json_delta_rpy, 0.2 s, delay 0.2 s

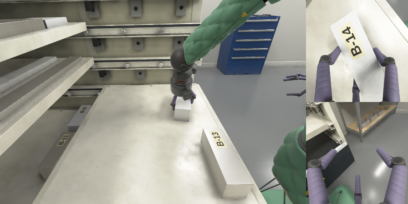R 461 -30 33, 60 69 -40, 80 -50 33, 102. L 298 546 35, 44 -10 -89, -20 -98 1, 84. Camera -311 659 402, 86 1 -52, 0 -100 -2

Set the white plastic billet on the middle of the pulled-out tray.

{"left": {"position": {"x": -5.3, "y": 2.6, "z": 28.8}, "rotation": {"roll": 0.2, "pitch": -0.2, "yaw": 1.8}, "grip": 0.73}}
